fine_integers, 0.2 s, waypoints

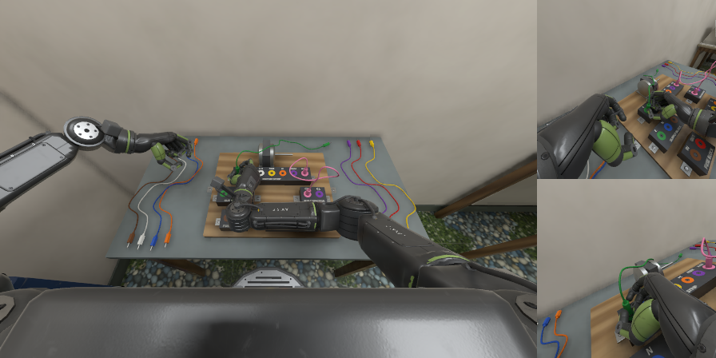R 485 115 62, 68 52 -52, 69 -70 20, 5, tips 19 30 106, 18 63 107, 7 37 84, -10 42 59, -21 40 54. L 441 250 151, -25 -54 -81, -91 42 0, 12, tips 17 -28 106, 18 -66 108, 6 -44 74, -10 -40 66, -21 -39 59. Base. Head 0 56. Camera 92 3 582, 56 0 -83, 0 -100 0
48489,11485,6172,-23228,-11093,-14120,546,1882,2962,10602,1839,6290,10718,651,3725,8408,-975,4235,5867,-2143,4034,5354,44084,25007,15137,13794,-21689,4548,1194,1745,-2803,10615,1764,-6631,10763,596,-4365,7417,-987,-4013,6605,-2144,-3939,5937,0,0,0,16,9793

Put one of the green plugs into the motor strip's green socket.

48552,11377,6408,-23448,-10809,-13579,523,1835,2993,10581,1851,6311,10715,651,3825,8208,-975,4235,6067,-2143,3934,5754,44109,24993,15127,13796,-21687,4543,1258,1729,-2788,10680,1798,-6566,10784,567,-4373,7434,-993,-4010,6574,-2070,-3951,5853,-9,-8,0,24,9763
